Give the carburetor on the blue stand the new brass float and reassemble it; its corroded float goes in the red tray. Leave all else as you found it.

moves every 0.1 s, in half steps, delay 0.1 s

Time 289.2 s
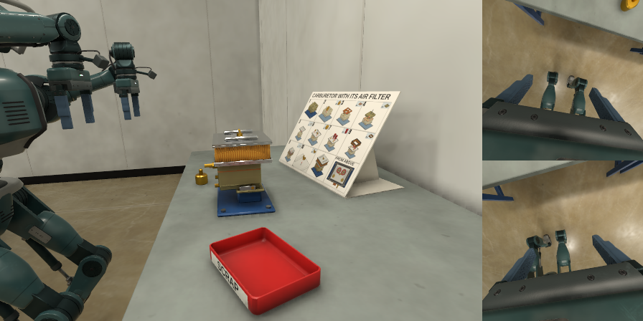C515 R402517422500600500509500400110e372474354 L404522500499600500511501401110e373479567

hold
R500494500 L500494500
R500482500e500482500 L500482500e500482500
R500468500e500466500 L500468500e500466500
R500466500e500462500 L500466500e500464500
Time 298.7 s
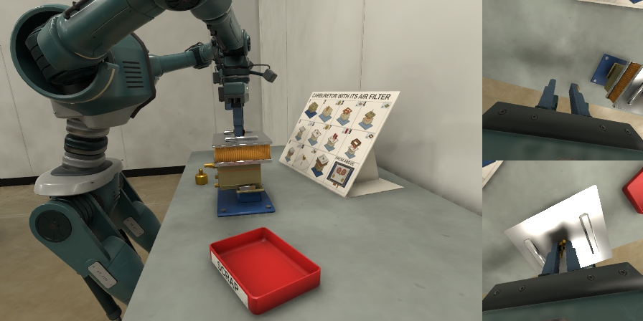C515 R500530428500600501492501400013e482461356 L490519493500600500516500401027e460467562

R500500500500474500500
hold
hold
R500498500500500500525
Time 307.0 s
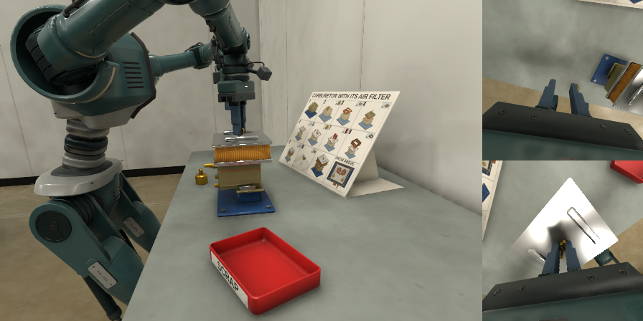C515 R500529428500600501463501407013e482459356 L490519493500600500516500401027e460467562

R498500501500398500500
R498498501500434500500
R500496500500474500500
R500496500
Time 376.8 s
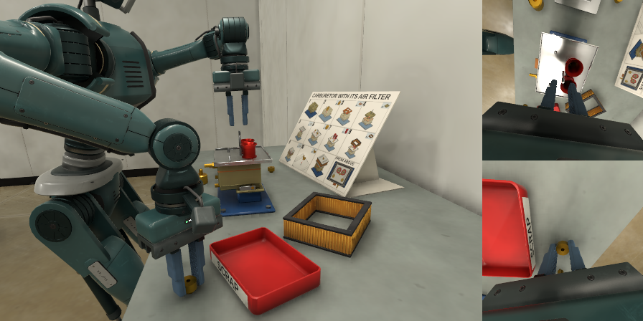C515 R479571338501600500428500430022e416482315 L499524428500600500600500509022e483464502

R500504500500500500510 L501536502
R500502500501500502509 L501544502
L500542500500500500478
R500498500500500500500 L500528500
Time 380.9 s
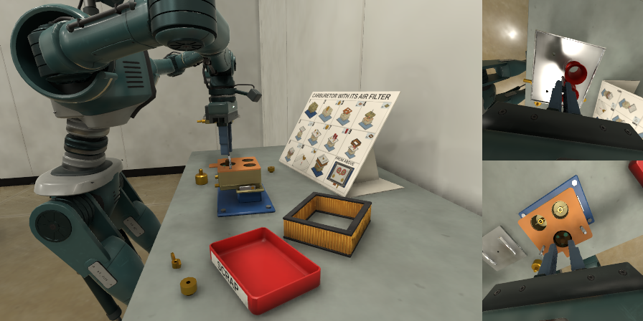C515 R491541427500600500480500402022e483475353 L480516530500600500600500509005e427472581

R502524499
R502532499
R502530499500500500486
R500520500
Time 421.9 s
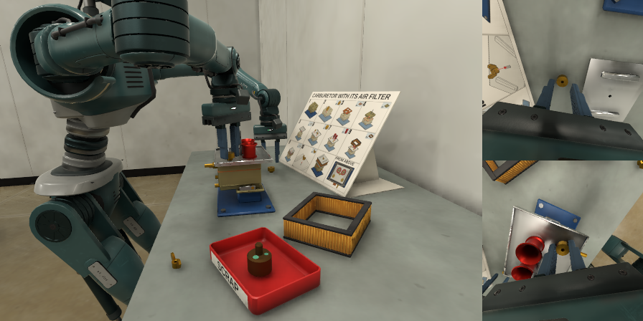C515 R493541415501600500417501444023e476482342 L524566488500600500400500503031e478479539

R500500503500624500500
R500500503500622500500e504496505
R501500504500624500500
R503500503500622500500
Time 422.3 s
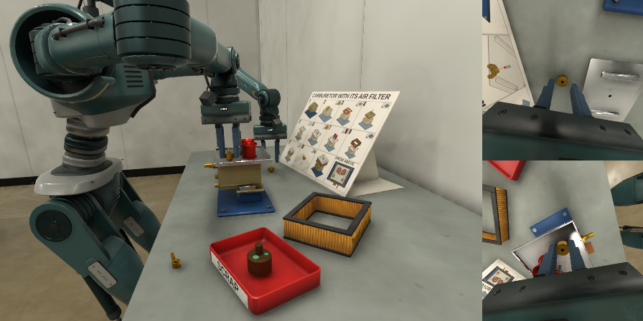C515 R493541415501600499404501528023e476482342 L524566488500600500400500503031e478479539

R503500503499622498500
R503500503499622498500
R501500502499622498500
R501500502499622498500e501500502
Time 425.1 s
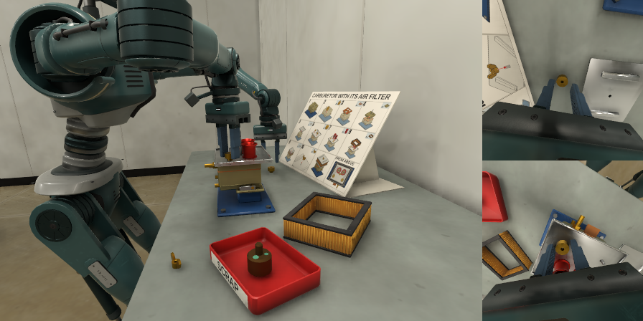C515 R493541415501600499425502566031e477482343 L524566488500600500400500503031e478478539

R498500501500378500500
R500500500500378500500e500492500
R500500500500378500500
R500500500501378502500
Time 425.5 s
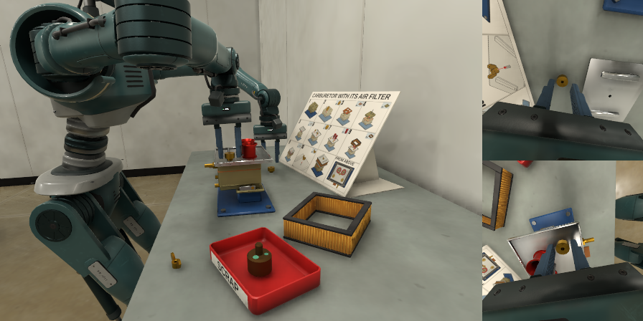C515 R493541415501600500401501484031e476481342 L524566488500600500400500503031e478478539

R498500501501378502500
R500500500502378499500
R500500500502378499500
R500500500500378500500e502492499
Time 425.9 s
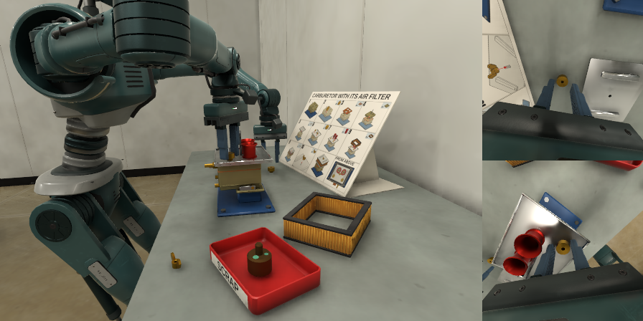C515 R493541416501600501450502414031e476481342 L524566488500600500400500503031e478478539

R500500500500378500500
R500500500500378500500
R500500500500378500500
R500500500500378500500
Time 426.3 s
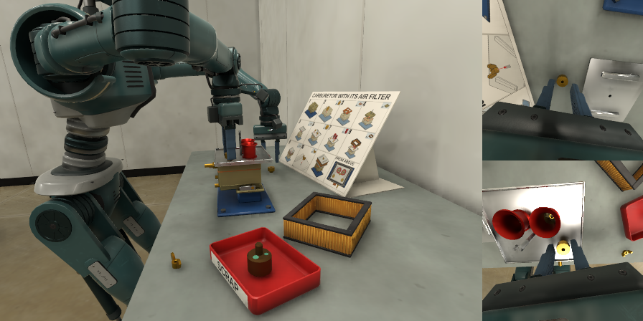C515 R493541415499600501544501410031e476481342 L524566488500600500400500503031e478478539

R500500500500394500486e503496500
R499500498500476500500
R500500500500564500500
R498500501500612500500
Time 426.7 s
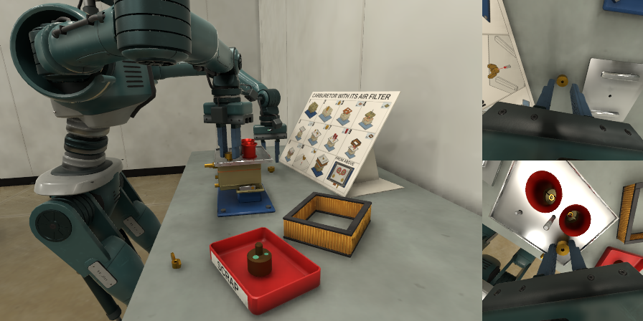C515 R493541415499600501582501443023e476481342 L524566488500600500400500503031e478478539

R498500501500622500500e500498500
R498500501500622500492
R498500501500622500500
R498500501500622500500
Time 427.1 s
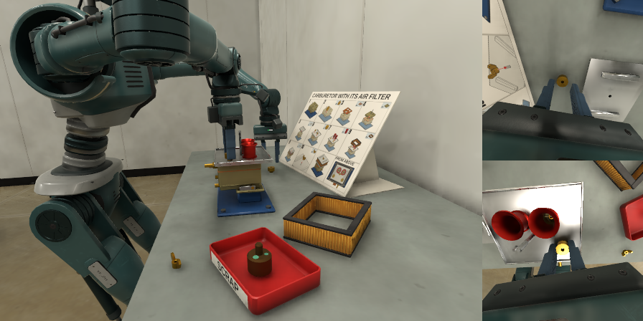C515 R493541415500600501512501401023e476481342 L524566488500600500400500503031e478478539

R500500503500622500500e503498503
R500500503500622500500
R500500503500620500500
R500500503500622500500
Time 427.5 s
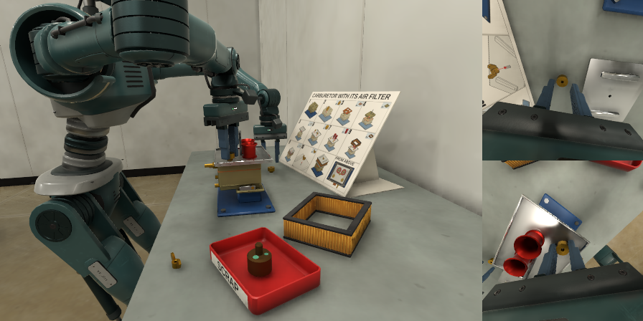C515 R493541415501600501432502427022e476481342 L524566488500600500400500503031e478478539

R500500503500622500500e504498505
R500500503500622500500
R500500503500624500500
R501500502500620500500
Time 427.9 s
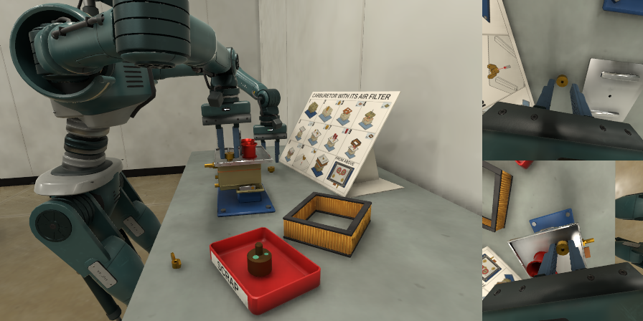C515 R493541415502600500402502518022e476482342 L524566488500600500400500503031e478478539

R501500502500622500500
R501500502500622500500e503500503
R501500502500624500500
R501500502500622500500
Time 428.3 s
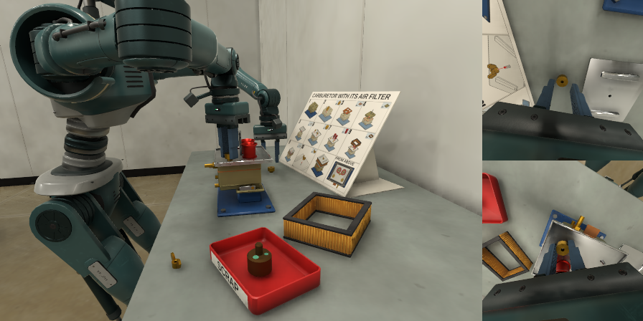C515 R493541415501600499442501581022e476483343 L524566488500600500400500503031e478478539

R501500502498620501500
R501500502498622501500e504496505
R501500502498622501500
R501500502498624501500
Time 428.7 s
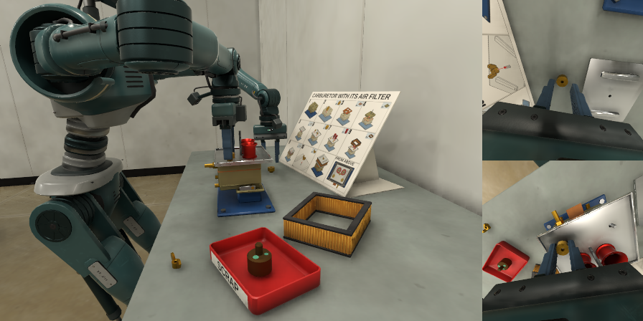C515 R493541415500600499525501597022e476483343 L524566488500600500400500503031e478479539

R500500500498622501500
R500500500498622501500
R500500500498614501500
R500500500498574501500
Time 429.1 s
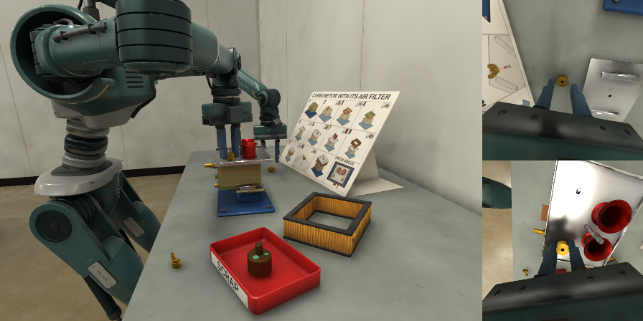C515 R493541415499600500591501542022e476484343 L524566488500600500400500503031e478479539

R500500500498528501500
hold
hold
R500500500498502501510
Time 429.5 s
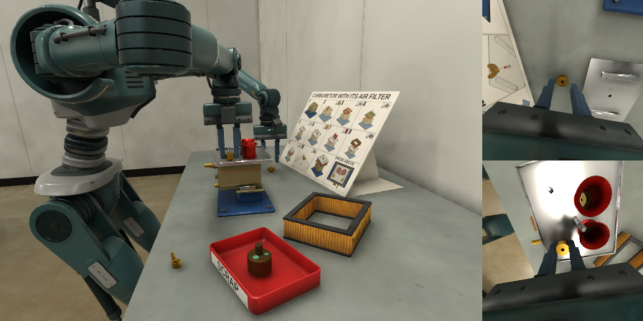C515 R493541415499600500599501511022e476485342 L524566488500600500400500503031e478479539

R500500500498494501509
R500500500500454500500e501492502
R500500500501408502500
R500500500500386500500
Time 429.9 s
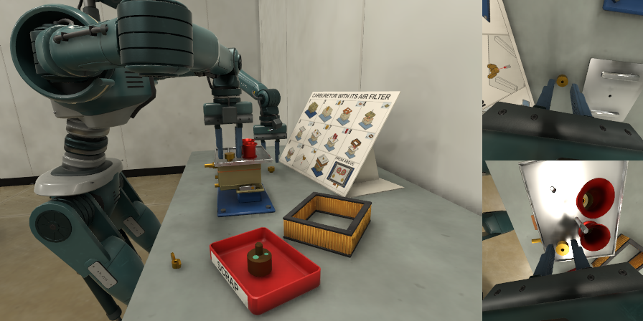C515 R493541415499600499595501531032e476483343 L524566488500600500400500503031e478478539

R500500500500382500500
R500500500500380500500e500494497
R500500500500382500500
R500500500500384500500
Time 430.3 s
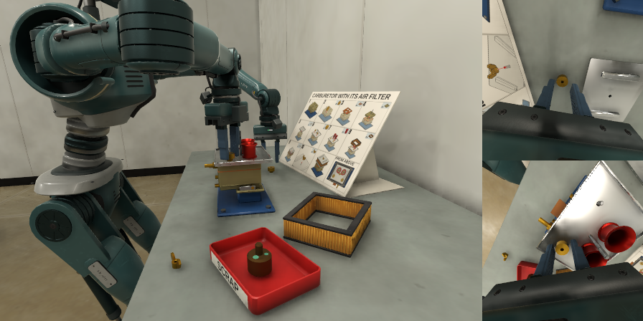C515 R493541415499600499548502588031e477483343 L524566488500600500400500503031e478478539

R502500499500382500500
R502500499501382502500
R500500500501382502500e498492494
R500500500502382499500
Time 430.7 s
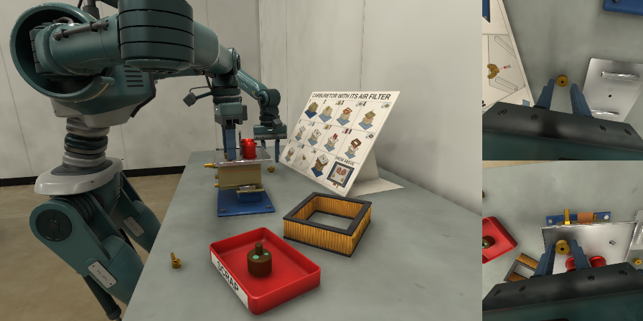C515 R493541415501600498467502594031e477483343 L524566488500600500400500503031e478478539

R500498500502382499500
R500500500500382500500
R500500500500384500500e499494498
R501500502500382500500
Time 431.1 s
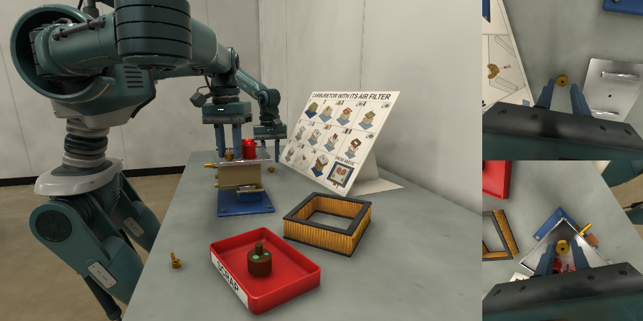C515 R493541415502600500407502537031e476482342 L524566488500600500400500503031e478479539

R501500502500382500500
R500502500501380502500
R500500500501382502500
R500500500500382500500e499494496
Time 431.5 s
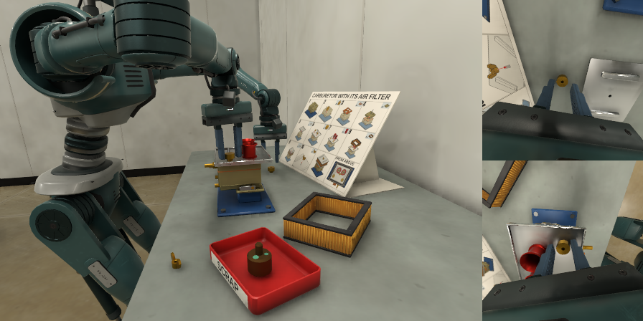C515 R494541416501600501411501455031e476482342 L524566488500600500400500503031e478478539

R498500501500384500500
R498500501500384500500
R500500500500396500486
R500500500500474500500
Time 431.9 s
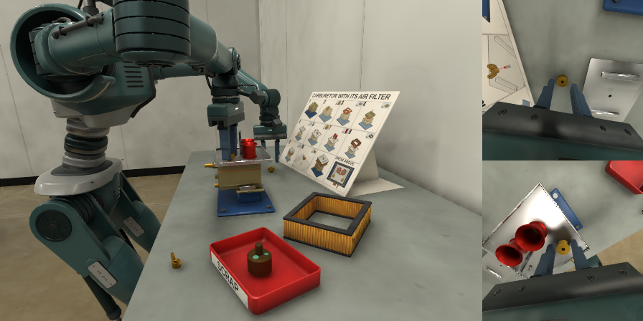C515 R493541416500600501475501403031e476481342 L524566488500600500400500503031e478478539

R500500500500558500500e500498500
R501500502500602500500
R501500502500614500500
R501500502500616500500e501498502
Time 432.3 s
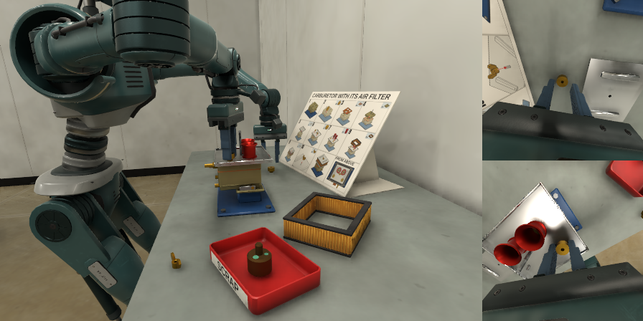C515 R493541415500600501449501414024e476482342 L524566488500600500400500503031e478478539

R501498502500614500490
R501498502499616498500
R501498502499614498500
R501498502499612498500
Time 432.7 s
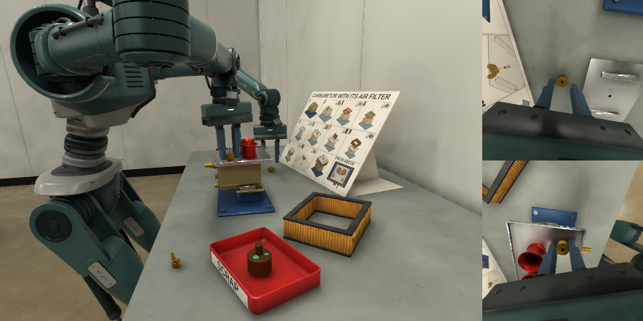C515 R493541415501600500405501469023e476481342 L524566488500600500400500503031e478479539

R501498502500614497500e501500502
R501498502500614497500
R501498502499612498500
R501498502500612500500e503498503
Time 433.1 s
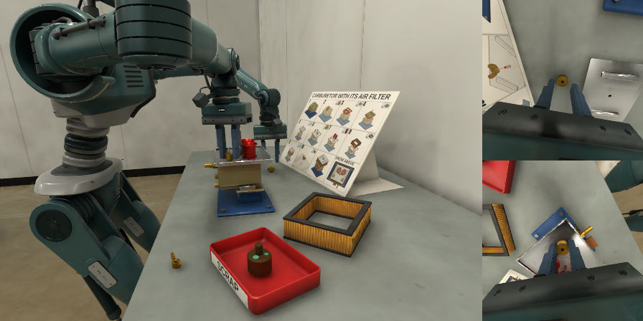C515 R493541415501600499417501556023e476483343 L524566488500600500400500503031e478478539

R501498502499610498500
R501498502499592498500
R500498500500570500500
R500498500500558500500
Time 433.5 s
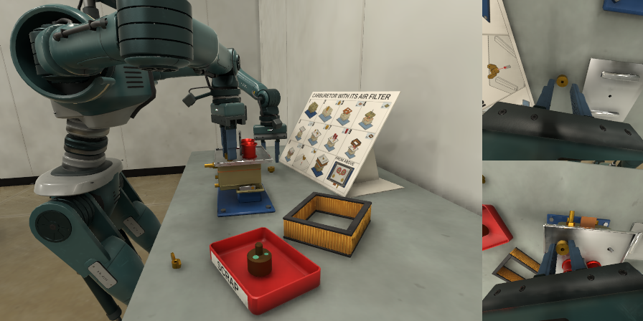C515 R493541415500600499468501595023e477482343 L524566488500600500400500503031e478479539

R500498500500556500500
R500498500499558498500
R500498500499556498500
R500498500498542501500
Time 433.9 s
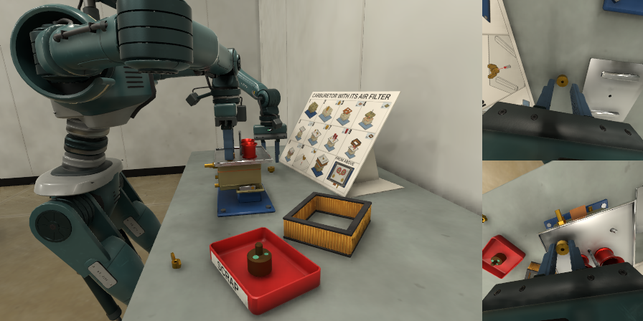C515 R493541415500600499514501599023e476483343 L524566488500600500400500503031e478479539

R500500500500492500500
hold
hold
hold
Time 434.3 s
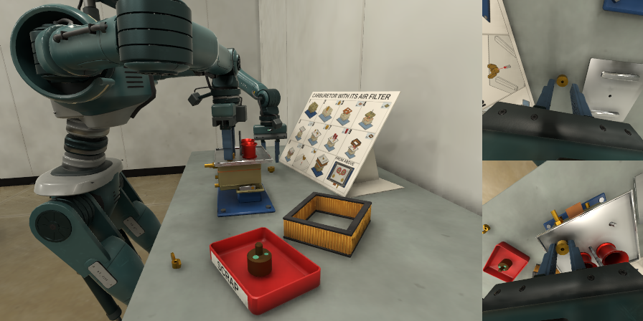C515 R493541415500600499515501599023e476484343 L524566488500600500400500503031e478479539

hold
R500500500500500500510
R500500500500494500508
R500500500500452500500
R500500500500418500485
